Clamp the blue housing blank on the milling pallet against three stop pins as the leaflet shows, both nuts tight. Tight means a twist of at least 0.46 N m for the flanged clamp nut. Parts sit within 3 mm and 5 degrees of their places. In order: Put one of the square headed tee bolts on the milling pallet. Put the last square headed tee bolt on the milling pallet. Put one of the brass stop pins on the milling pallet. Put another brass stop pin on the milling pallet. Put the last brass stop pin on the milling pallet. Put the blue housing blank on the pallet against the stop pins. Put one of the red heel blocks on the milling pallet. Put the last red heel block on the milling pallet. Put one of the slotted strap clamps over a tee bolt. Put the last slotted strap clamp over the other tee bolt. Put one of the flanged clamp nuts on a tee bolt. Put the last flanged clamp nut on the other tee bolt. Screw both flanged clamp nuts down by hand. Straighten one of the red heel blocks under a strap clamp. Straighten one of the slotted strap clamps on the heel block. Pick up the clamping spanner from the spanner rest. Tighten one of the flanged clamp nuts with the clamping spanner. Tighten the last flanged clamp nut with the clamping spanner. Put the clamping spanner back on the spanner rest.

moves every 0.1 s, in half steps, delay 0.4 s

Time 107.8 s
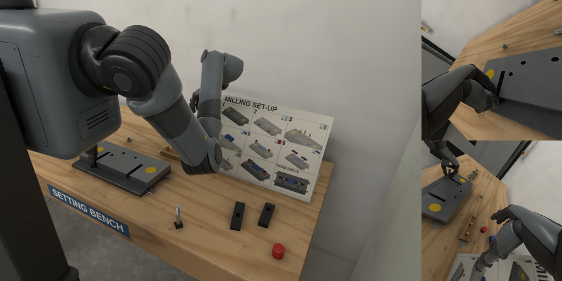C529 R495603484500600500425500567096t517487622i529606623m506607625r482607621e495590392 L389642470500600500523500403007t517467624i524444625m506443625r487460567e310576419

Lt502479493i499510496m500505496
Lr500500497
Lt502483494i499511496m500506497r500500497
Lr500500497
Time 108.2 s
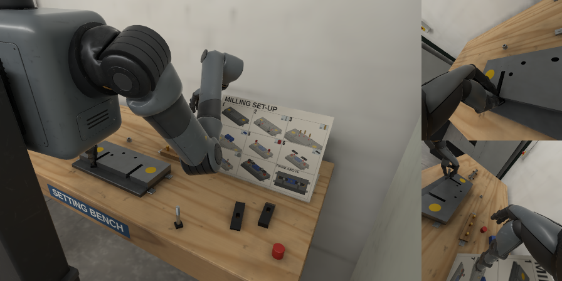C529 R495603484500600500425500567096t517487622i529606623m506607625r482607621e495590392 L389642470500600500523500403004t517466623i524445625m506447624r487460567e310576419

Lr500500497
hold
L499500496r500500497
L495500489
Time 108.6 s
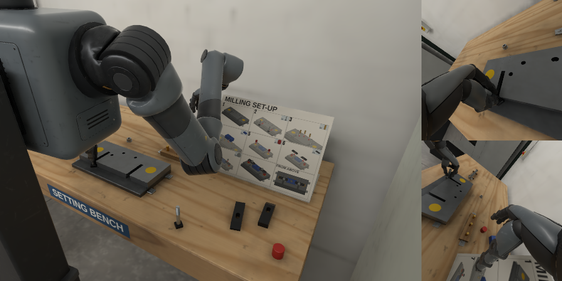C529 R495603484500600500425500567096t517487622i529606623m506607625r482607621e495590392 L389642470500600500523500403001t516464623i524445625m506446624r487459562e310576419

L492498486
L491496484t503484494r500499498
L492496486
L496496493
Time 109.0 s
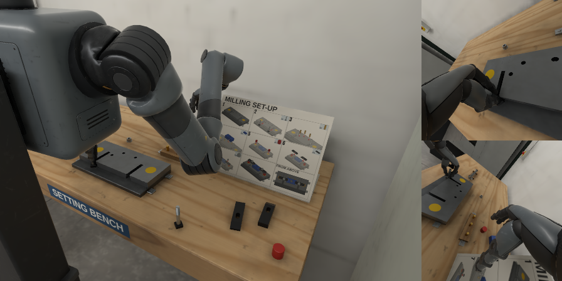C529 R495603484500600500425500567096t517487622i529606623m506607625r482607621e495590392 L389642469500600500523500403001t516464623i524445625m506446624r487459559e309575418

Lr500498499
hold
hold
L500500500500510500500
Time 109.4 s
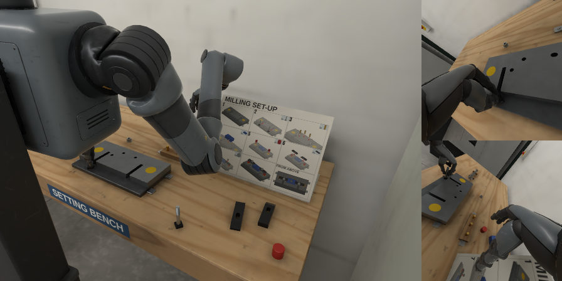C529 R495603484500600500425500567096t517487622i529606623m506607625r482607621e495590392 L387642466500600500523500403001t517463623i524445625m506446624r487459557e308574416

L500500500500524500500
L499500498500538500500
L499498498501548498500e468442528
L500498500499552498500t502483494i499512495
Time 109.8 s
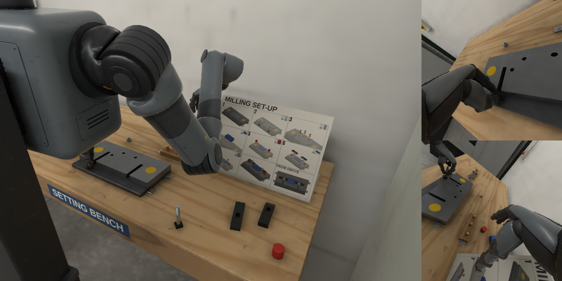C529 R495603484500600500425500567096t517487622i529606623m506607625r482607621e495590392 L387642466500600500522500402001t517463623i524445625m506446624r486457556e307573417

L500500500500552500500t503480493i499514494m500508496
L502500499500554500500t503478491i499515493
L502498499500550500500t503477490i499515493m500509495
L500498500500540500500
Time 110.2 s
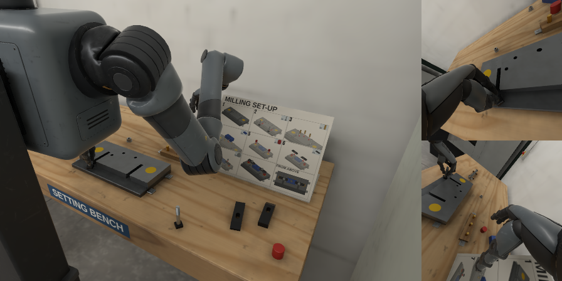C529 R495603484500600500425500567096t517487622i529606623m506607625r482607621e495590392 L387642466500600500492500400001t517463623i524445625m506446624r486457556e301562422

L499500498499526498500
L499500498499514498500t503480492i499514494m500509496
Lt503485495i499512495m500506497
hold
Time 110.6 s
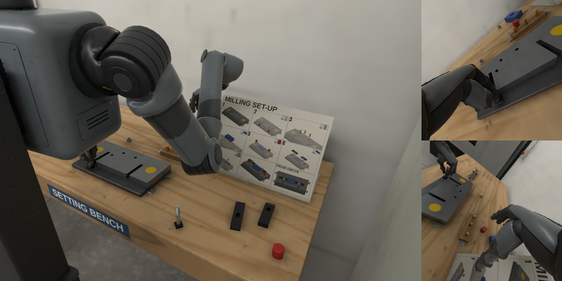C529 R495603484500600500425500567096t517487622i529606623m506607625r482607621e495590392 L387642466500600501455501411000t517463623i524446625m506446624r486457556e298552427

hold
L501502504501500496500
L501504504503502489500
L501504504507502488500
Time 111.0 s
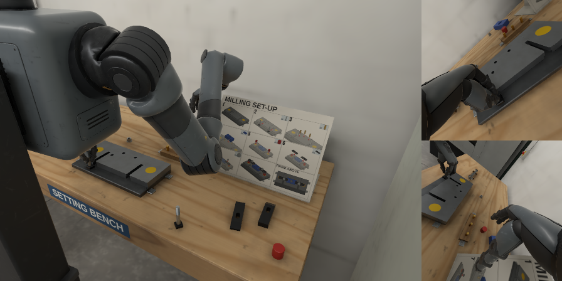C529 R495603484500600500425500567096t517487622i529606623m506607625r482607621e495590392 L387642466501600500447501415001t517463623i524445625m506446624r486457556e297550427

L501502502509500493500e496504487
L500502500507500496500
hold
L500500500500500500500
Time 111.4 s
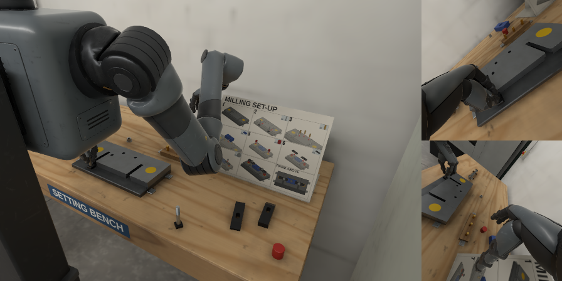C529 R495603484500600500425500567096t517487622i529606623m506607625r482607621e495590392 L388643467506600502447505416001t517464623i524446625m506446624r486457556e297550425

hold
hold
L501500504
L504500507500498500500
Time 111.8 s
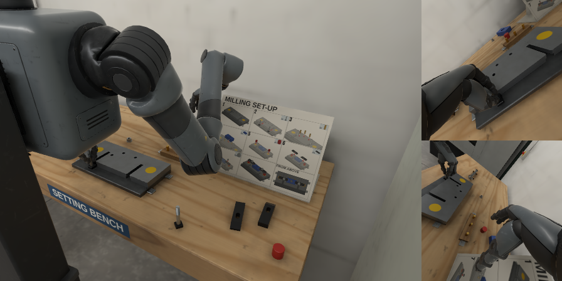C529 R495603484500600500425500567096t517487622i529606623m506607625r482607621e495590392 L388643467509599506447510416001t517463623i524445625m506446623r486457556e297551424

L507500509
L507500509502500499500
L505500509
L505500509502500499500
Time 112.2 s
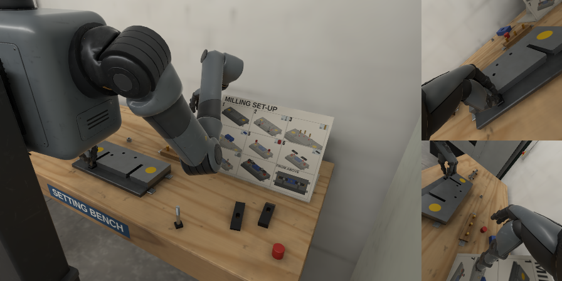C529 R495603484500600500425500567096t517487622i529606623m506607625r482607621e495590392 L388643467508599506447509416001t517463623i524445625m506446623r486457556e297551424

hold
L501500502t502484494m500505498
hold
hold
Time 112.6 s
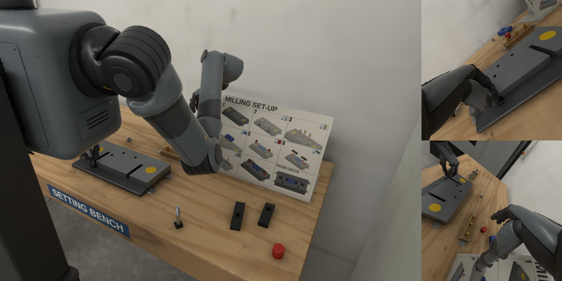C529 R495603484500600500425500567096t517487622i529606623m506607625r482607621e495590392 L389643469508599507447510416001t517463623i524446625m506446623r486457556e297553425

L505500509502500499500
L512500520503500497500
L516500529503500497500
L519500532
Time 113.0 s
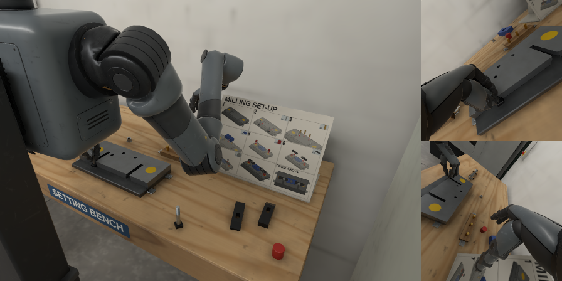C529 R495603484500600500425500567096t517487622i529606623m506607625r482607621e495590392 L389643470508599507447510416001t517463623i524445625m506446624r486457556e298553425

L520500534502500499500
L520500536
L520500536502500499500e515514525
L520498534e515510525
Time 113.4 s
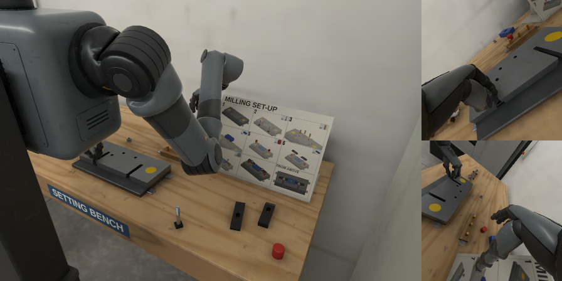C529 R495603484500600500425500567096t517487622i529606623m506607625r482607621e495590392 L392643474510599509447513416001t517463623i524445625m506446624r486457556e299556427

L515498525494500502500e514502529
L508500514489500505500e511492532
L503500503491500505500
L501500502t502482493i499513494m500506497
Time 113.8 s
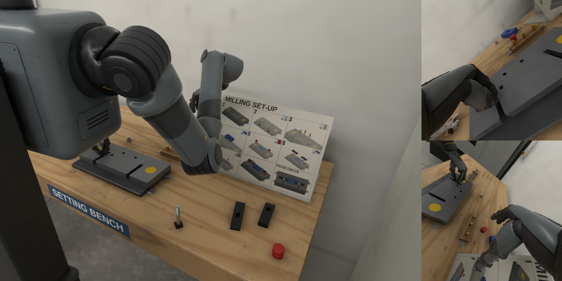C529 R495603484500600500425500567096t517487622i529606623m506607625r482607621e495590392 L396643482510599510447514416001t517463623i524445625m506446624r486457556e303559432

Lt503479492i499515494m500507497
Lt502481493i499513494m500506497
R502500499 Lt502485495i499510496m500505498
R516500491 Lt501495498i500504498m500502499
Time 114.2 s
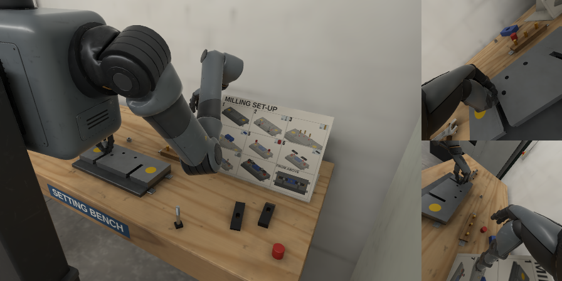C529 R495603484500600500425500567096t517487622i529606623m506607625r482607621e495590392 L398643484507600504447507415001t517464623i524446625m506446624r486457556e304558436

R532500483 Lt500501500i500499500m500499500
R550500471 L500498500t500501500i500499500m500498500
R559500465 L502494499t500501500i500498500m500497500
R553500468 L502478499t500502500i500498500m500497500
R540500478 L500458500t500505500i501493500m500493500r500501502
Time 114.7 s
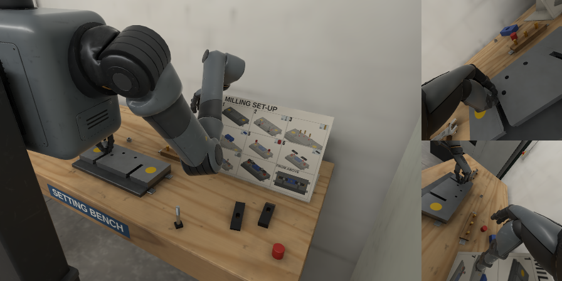C529 R498603482500600500425500567096t517487622i529606623m506607625r482607621e496590391 L398643484507600504447507415003t517465623i524445625m506446624r486457556e304558436

R520498488 L498444499t500511500i501488500m500487500r500502506
L498440501t500509500i501490500m500489501r500503506
L500442500t500504500r500502507
L500450500r500501505
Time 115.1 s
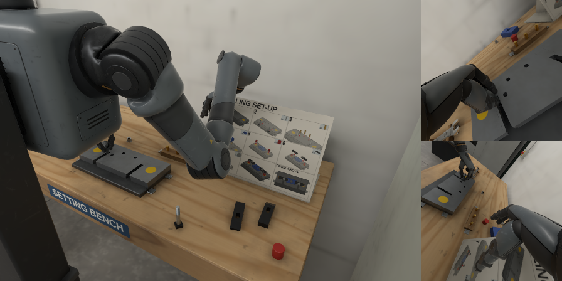C529 R509603475500600500425500567096t517487622i529606623m506607625r482607621e500590387 L398638484507600504447507416010t517468623i525442625m506442624r486457556e303554437

L500470500r500500504
hold
hold
R500500500
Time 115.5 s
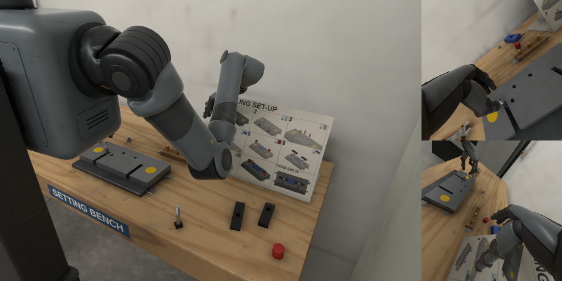C529 R510603475500600500425500567096t517487622i529606623m506607625r482607621e501590386 L398625484507600504447507416027t517476623i525432625m506431625r487460564e301545439

hold
hold
B499500497
B497500487
B493500471
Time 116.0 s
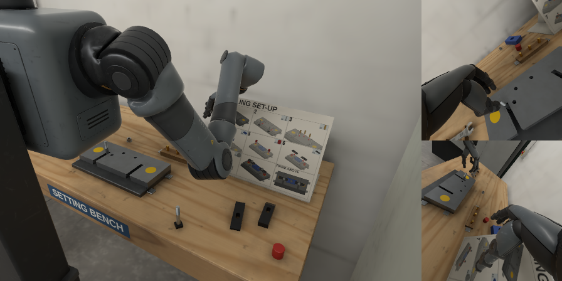C529 R510603475500600500425500567096t517487622i529606623m506607625r482607621e501590386 L398624484507600504447507416027t517475623i525432625m506431625r487460566e301544439

L501498498 B490500455
R505500495 B487501443
L505498495 B485501435
B483501429
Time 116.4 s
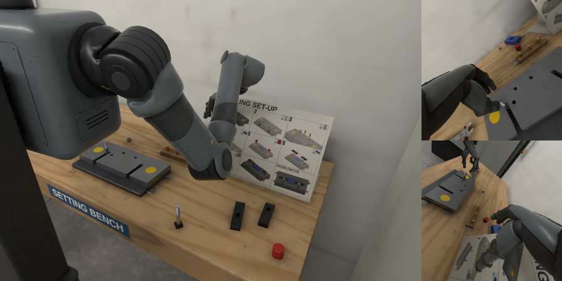C529 R511603472500600500427500568096t517487622i529606623m506607625r482607621e501590382 L400625484507600504445507417027t517475623i525432625m506431625r487460566e303544441

R499498498 L500500500 B483501427
B483501428
B484501432
R498500501 B485501439
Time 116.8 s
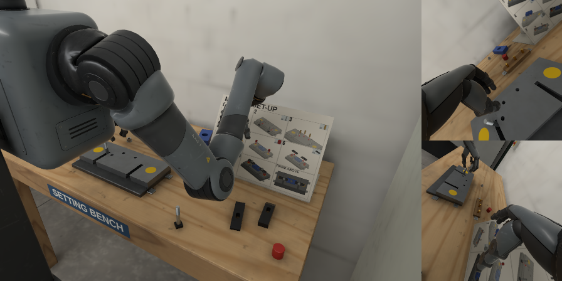C529 R526603447500600500440500580096t517487622i529606623m506607625r482607621e499590358 L418624478508600502431507428027t517475623i525432625m506431625r487460566e315545455

B488501448
R499500502 B491501461
L499500502 B494500475
R500500506 B497500490
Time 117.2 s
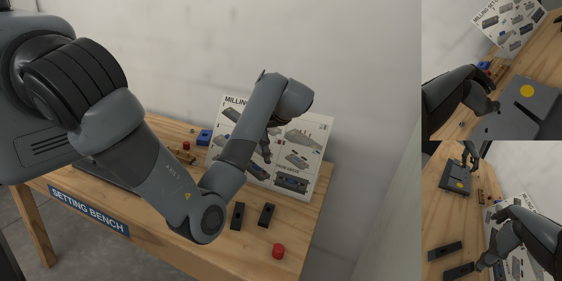C529 R536603413500600500458500591096t517487622i529606623m506607625r482607621e491590333 L437624467508600501418507444027t517475623i525432625m506431625r487460566e332545466

L497502503
R499500504
hold
hold
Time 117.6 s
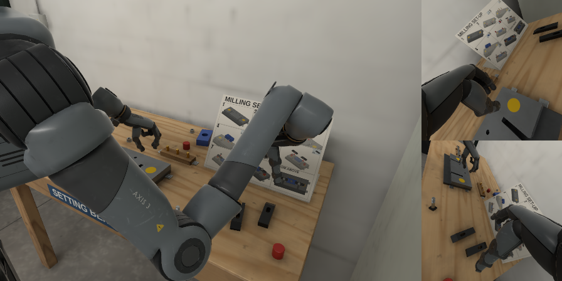C529 R538603396500600500468500595096t517487622i529606623m506607625r482607621e486590324 L446624460508600500412507453027t517475623i525432625m506431625r487460566e339545469

hold
L511502478500512500500
L524506454501526502500
L537508431501540502500
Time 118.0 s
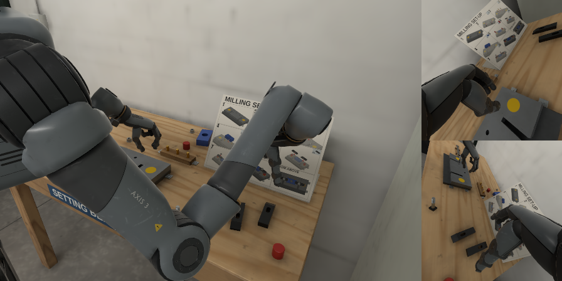C529 R538603397500600500468500595096t517487622i529606623m506607625r482607621e487590325 L446625460508600500412507453027t517475623i525432625m506431625r487460566e339545469

L545508415501550504500
L550508405501556504500
L550508405501556504500
L550510405501556502500e583526522
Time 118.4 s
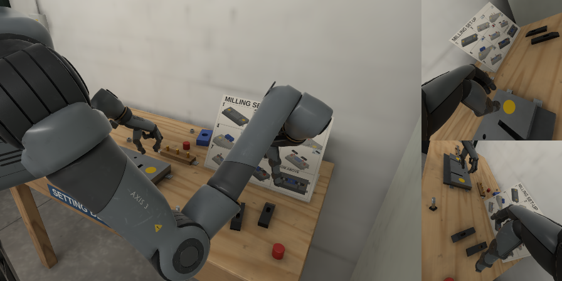C529 R538603397500600500468500595096t517487622i529606623m506607625r482607621e487590325 L449625454507600499407507465027t517475623i525432625m506431625r487460566e342549470

L548510405501556502500
L548510405501556504500
L548510403501556504500
L548508405502554501500
